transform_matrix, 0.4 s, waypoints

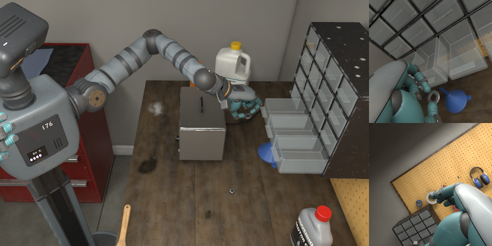R 349 -108 655, -19 98 -10, 89 21 41, 96, tips 15 -12 123, 21 106 124, 4 106 125, -13 107 122, -28 104 102. L 403 547 307, 11 23 -97, -44 -86 -26, 8, tips 17 -30 107, 18 -63 108, 6 -43 68, -10 -41 60, -22 -40 55. Camera 808 -135 968, -53 52 -67, 70 72 0
right matrix: -0.425 0.885 -0.188 0.349 0.011 0.213 0.977 -0.108 0.905 0.413 -0.100 0.655; gripper: 0.096; thumb: 0.015 -0.012 0.123; index: 0.021 0.106 0.124; middle: 0.004 0.106 0.125; ring: -0.013 0.107 0.122; little: -0.028 0.104 0.102
left matrix: 0.890 -0.441 0.115 0.403 -0.456 -0.859 0.233 0.547 -0.005 -0.260 -0.966 0.307; gripper: 0.008; thumb: 0.017 -0.030 0.107; index: 0.018 -0.063 0.108; middle: 0.006 -0.043 0.068; ring: -0.010 -0.041 0.060; little: -0.022 -0.040 0.055

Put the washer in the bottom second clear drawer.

right matrix: -0.426 0.885 -0.188 0.350 0.011 0.212 0.977 -0.107 0.905 0.414 -0.100 0.655
left matrix: 0.776 -0.626 0.079 0.434 -0.631 -0.766 0.123 0.614 -0.017 -0.145 -0.989 0.332; gripper: 0.004; thumb: 0.017 -0.032 0.105; index: 0.018 -0.060 0.106; middle: 0.006 -0.044 0.067; little: -0.021 -0.041 0.055
